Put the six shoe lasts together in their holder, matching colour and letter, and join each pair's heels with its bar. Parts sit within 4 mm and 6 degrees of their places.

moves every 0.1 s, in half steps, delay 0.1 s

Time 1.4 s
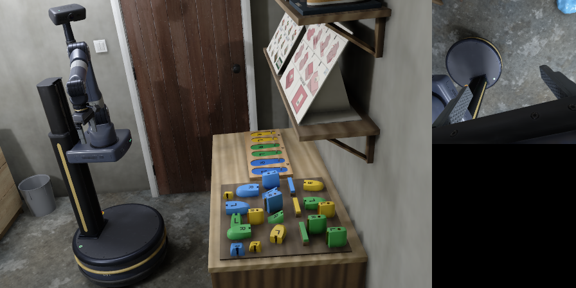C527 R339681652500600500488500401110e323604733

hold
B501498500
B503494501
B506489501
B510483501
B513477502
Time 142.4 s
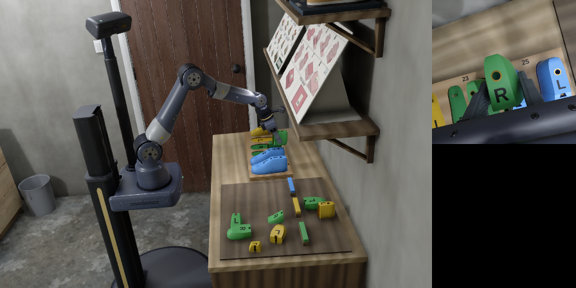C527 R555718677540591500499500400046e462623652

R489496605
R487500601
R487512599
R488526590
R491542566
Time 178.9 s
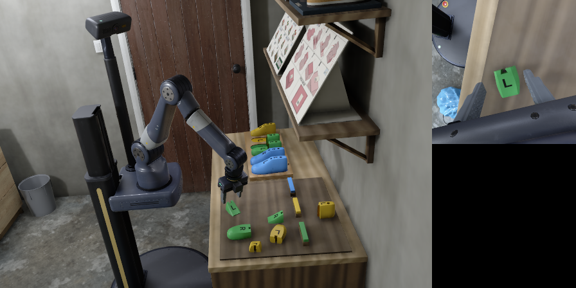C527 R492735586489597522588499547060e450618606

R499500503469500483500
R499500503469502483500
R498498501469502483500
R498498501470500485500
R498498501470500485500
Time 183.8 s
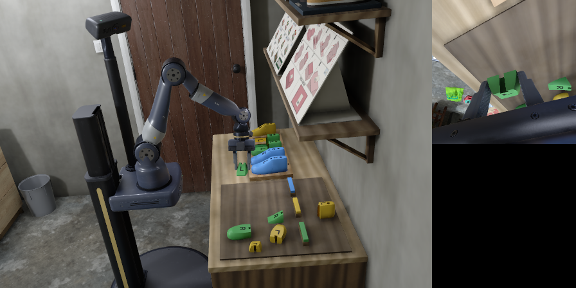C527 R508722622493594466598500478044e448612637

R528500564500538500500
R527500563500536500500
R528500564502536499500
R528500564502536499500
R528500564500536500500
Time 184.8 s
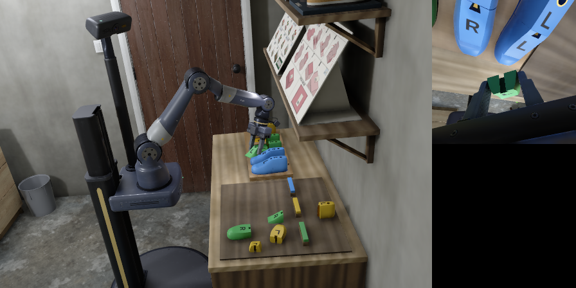C527 R524722658472593479560500420044e468629651

R529498566499536498500
R529498566500538500500
R530500564502538499500
R530500566502538499500
R529500566500536500500
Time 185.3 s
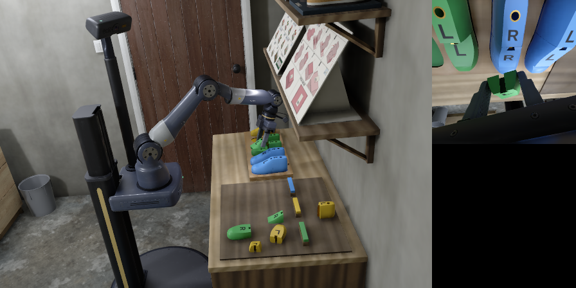C527 R533722677467594490528500404044e476640657

R527500563500534500500
R525500555502530499500
R516502537502522499500
R509506520500514500500
R503504508
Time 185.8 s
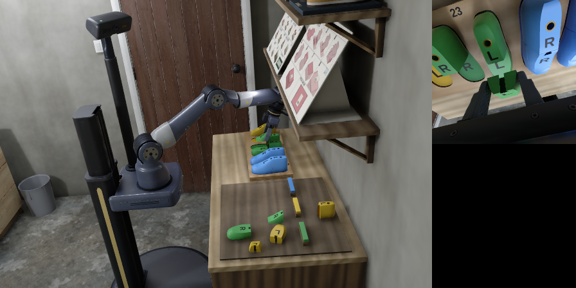C527 R540723692465594500499500400044e483654663

hold
R497498499
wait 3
R499498496
R498496494
hold
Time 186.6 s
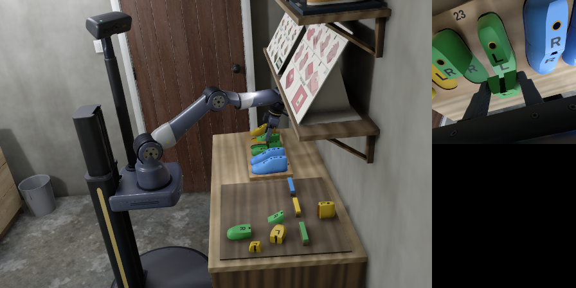C527 R541723693465594500497500400044e483655663

hold
hold
R497510499501500497500
R495520497
R497526499501500497500
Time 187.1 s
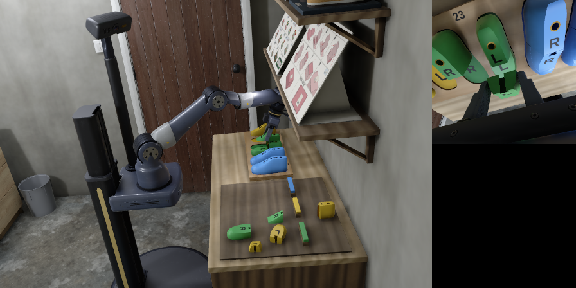C527 R541724693465594501497500400044e483654663

R499528498
R499526498
R499522498
R499524498
R497526499
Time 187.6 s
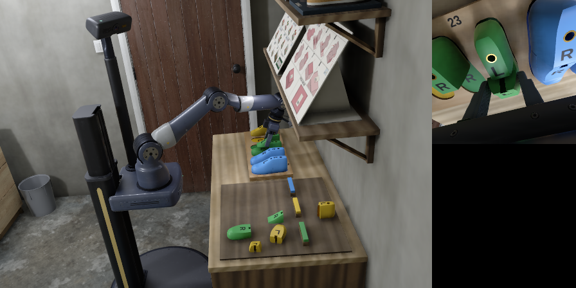C527 R541732693466594501497500400044e484656663

R497522499
R497514499
R499506498
hold
hold
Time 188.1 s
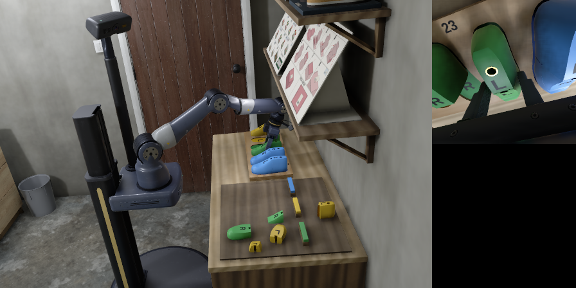C527 R541737693466594501497500400044e485658664

hold
R497500499500500500512
hold
hold
hold
R497488497
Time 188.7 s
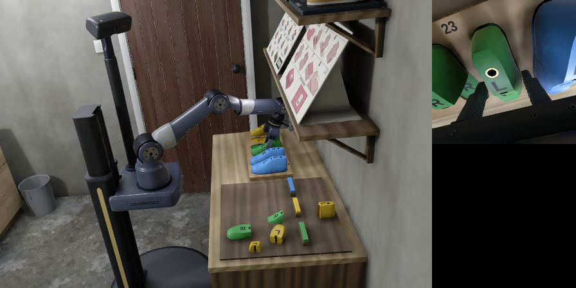C527 R541737693466594501497500400056e485658664

R499476498
R499458498
R497444499
R494446487
R490464470501500497500
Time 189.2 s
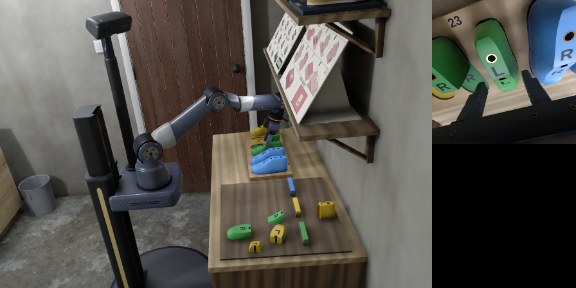C527 R541728693466594501497500400056e483653663

R483482444501500496517
R478492421500500494500
R475496405500500494500
R472498398500500494500
R470498396500500494500
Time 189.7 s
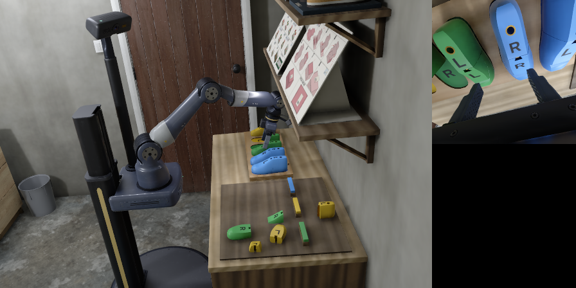C527 R536725677470595501497501400073e477640654

R470498398498500494500
R472498398498500494500
R470498398500500494500
R470498398499500492500
R470498398499498492500
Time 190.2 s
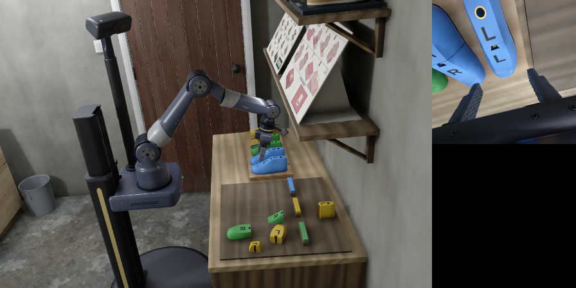C527 R528725649476597501497501400073e469627640

R472498398500498494500
R471500396498500494500
R470500398498500494500
R471498400500500494500
R472498398499500492500
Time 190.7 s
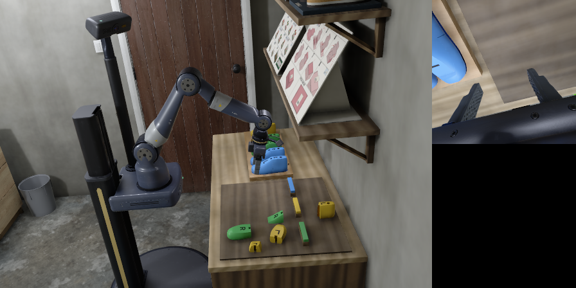C527 R520725618483599501498501400073e460620626

R472498398497500492500
R470498398498500494500
R471500400500500494500
R473500399500500494500
R472498398500500494500
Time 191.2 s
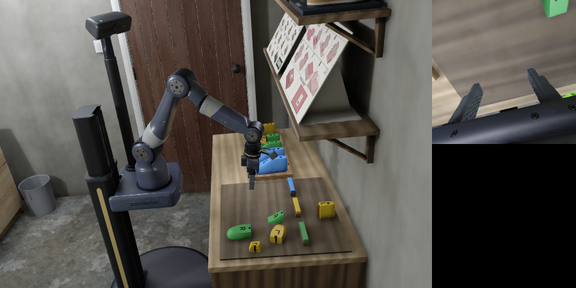C527 R513725593489599501498501400073e455618616

R472500398499500492500
R471500400497500492500
R471508400498500494500
R473524401498500494500
R473542408500500494500
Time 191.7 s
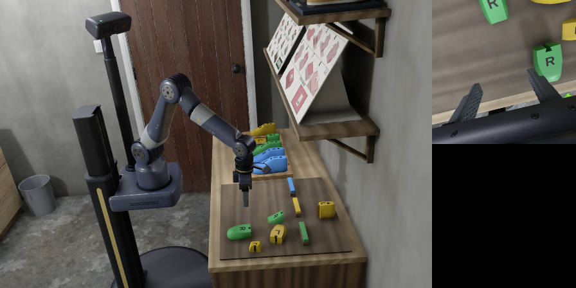C527 R505726566495600501498501400073e451619604

R476552417500500494500
R480550435499500496500
R488536458499500496500
R492520477
hold
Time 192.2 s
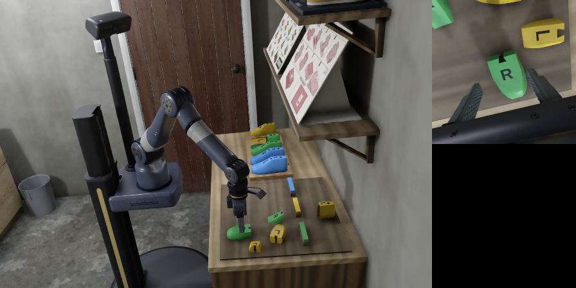C527 R500738545500600501498501400073e452627591

R500500500
hold
hold
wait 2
R499498504
hold
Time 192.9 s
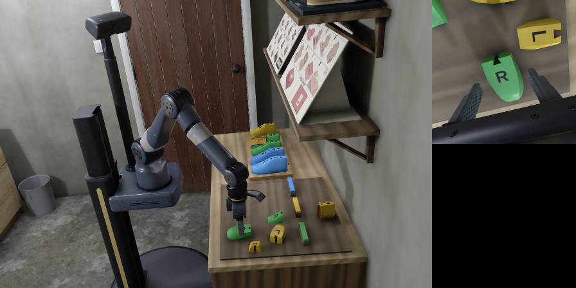C527 R500739544500600501498501400073e452628590

hold
hold
R499518503498500501500
R499534503
R499536503
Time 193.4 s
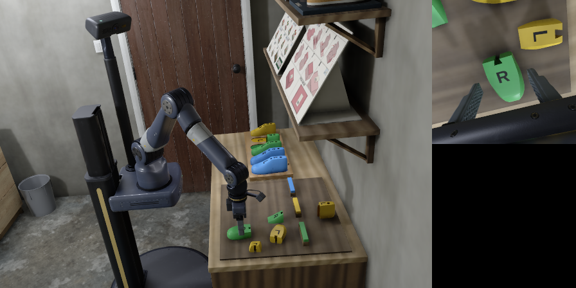C527 R500741545500600500498500400073e453629589

R498526501500500500460
R498514501500500500460
R498506501500500500460
R498502501500500500460
R498500501500500500490
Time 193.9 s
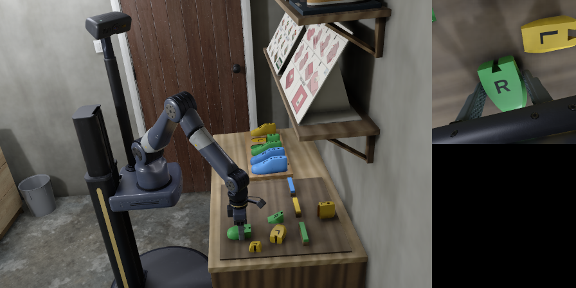C527 R500746545500600500498500400059e455631588

R498500501500500500490
R498500501500500500490
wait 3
R499486503
R501468508
R504444526
R510426547
R513422563
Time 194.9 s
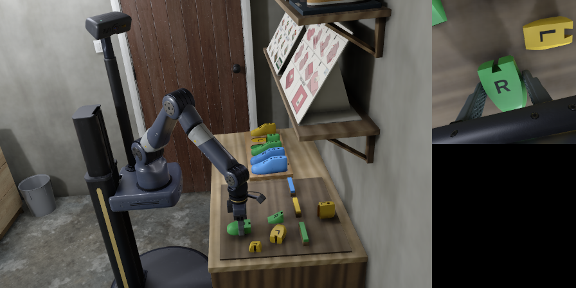C527 R500740547500600500498500400058e453627591

R515428575
R515438582
R517446589
R518468593500498500500
R520486597
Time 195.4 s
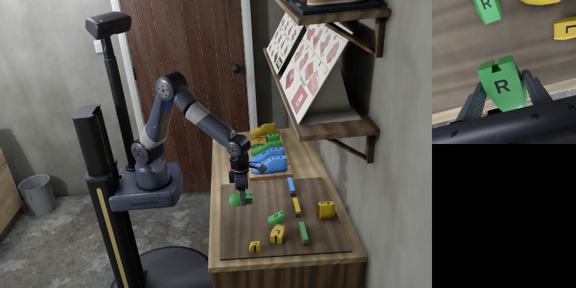C527 R505721571500600499498499400058e446615610

R521496601
R519498601
R519498601
R518498599
R518500599
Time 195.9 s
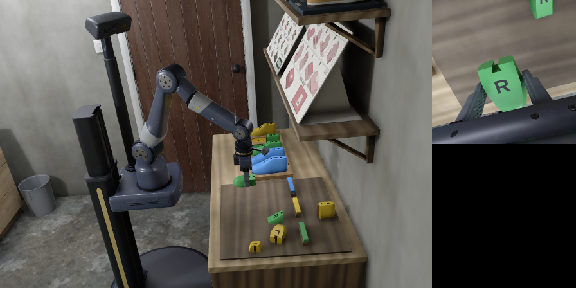C527 R511720598500600499499499400058e447612621

R521500601
R520498599
R520498599502498499500
R518498599
R518498599
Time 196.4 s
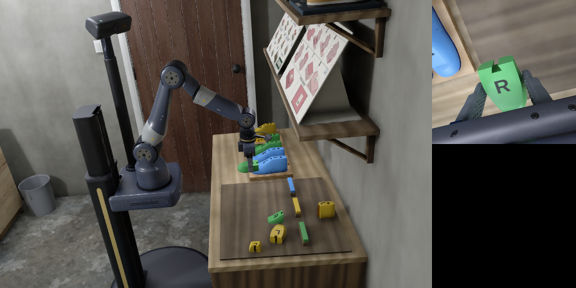C527 R516721623500600499499499400058e448612630

R520498599
R520498599
R518500599
R518500599
R520498599
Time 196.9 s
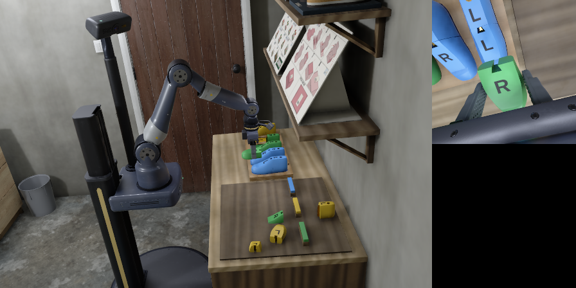C527 R523721653500600499500499400058e454616643

R520498597
R520498597
R520498599
R518498599
R518498597502498499500
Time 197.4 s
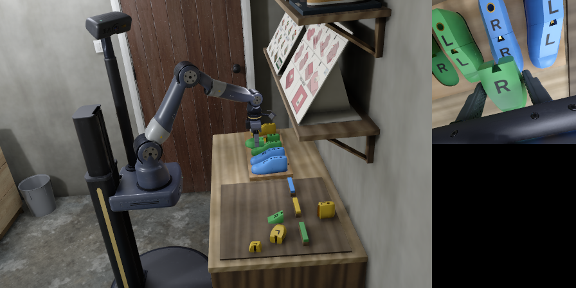C527 R529721681500600499500499400058e460623656

R518498599
R520498597
R517498589
R516500579
R510502556
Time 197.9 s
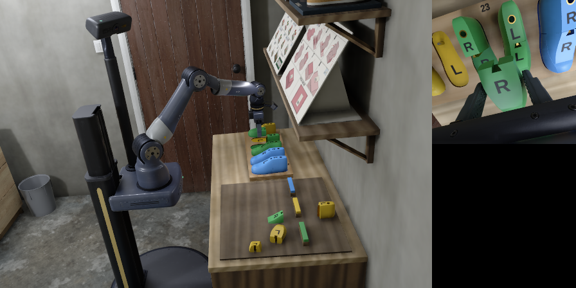C527 R534721707500600500500500400058e466634669

R504504530
R501502510
hold
hold
hold
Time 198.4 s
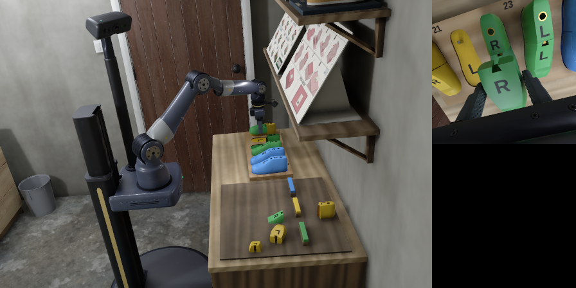C527 R535722713500600500500500400058e467636671

hold
hold
R498496494
hold
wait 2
R497510499499500498500
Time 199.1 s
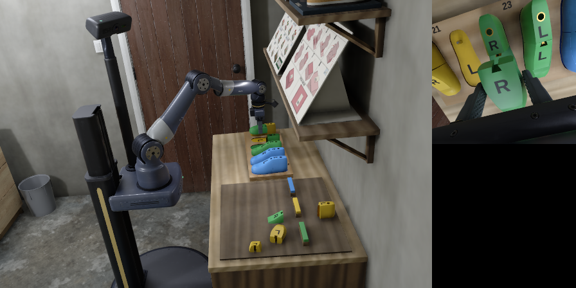C527 R535722713500600500500500400058e467636671

R497524499
R497530497
R497528497
R499524498
R500522500
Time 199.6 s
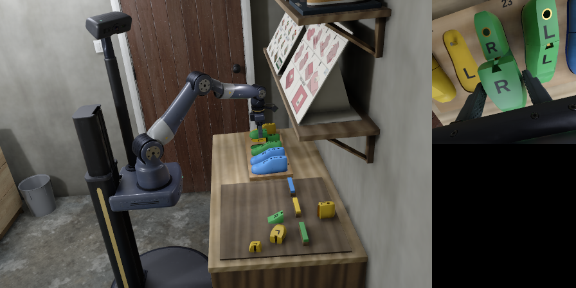C527 R535729713500600500500500400058e468638672

R499524498
R497530497
R499536496
R497538499
R497534499
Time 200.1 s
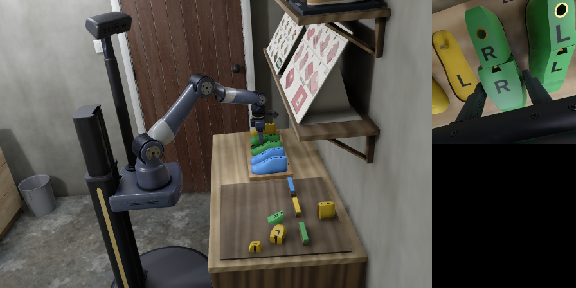C527 R536739713501600500500500400058e471642673

R497528499
R499518498
R499512498
hold
hold
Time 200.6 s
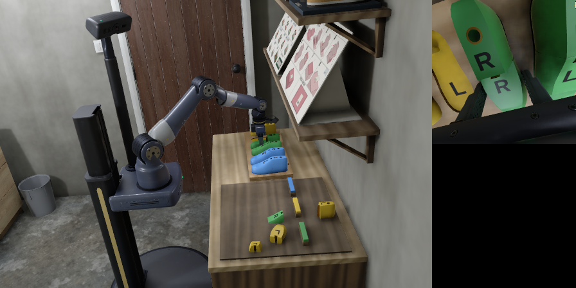C527 R536744713501600500500500400058e472644674

R497500499499498498510
R497500499499498498509
R497500497500500500500
hold
R499496498
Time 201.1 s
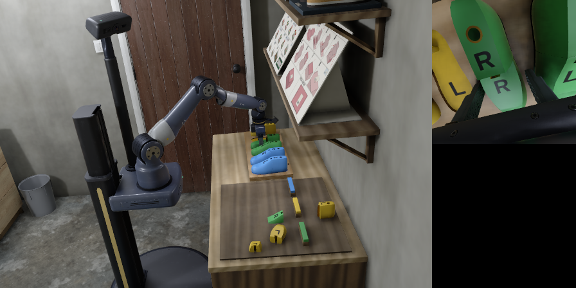C527 R536744712501600500501500400067e472644674

R499484498
R497468499
R497446499
R499430496
R500432481
